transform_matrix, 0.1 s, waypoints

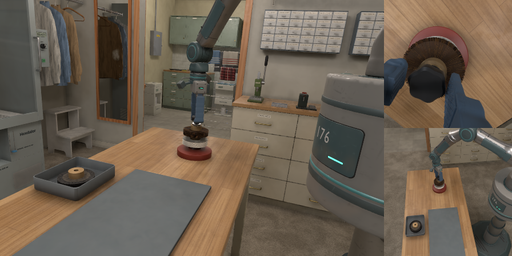R 385 -542 966, -1 0 -100, 13 -99 0, 51. Base. Camera 486 474 1202, -9 -96 -26, -100 7 7
matrix: 0.991 0.133 -0.008 0.385 0.133 -0.991 0.001 -0.542 -0.008 -0.002 -1.000 0.966; gripper: 0.051
base: 0.000 0.000 0.000

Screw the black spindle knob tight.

matrix: 0.667 0.745 -0.005 0.400 0.745 -0.667 -0.002 -0.534 -0.005 -0.002 -1.000 0.965
